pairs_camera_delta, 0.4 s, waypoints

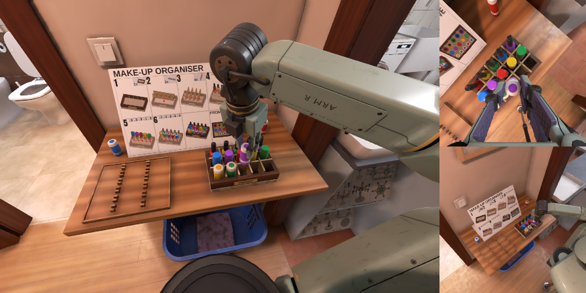R 70 -1 465, 17 55 82, 78 44 -45, 28. Base. Camera 477, 0 -72 -70

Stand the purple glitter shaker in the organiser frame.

position x=+0 y=+14 z=+12 rotation rx=-0.2 ry=-0.2 rz=+0.2 grip=-10 | base forward=+0 left=+0 turn_left=+0.0
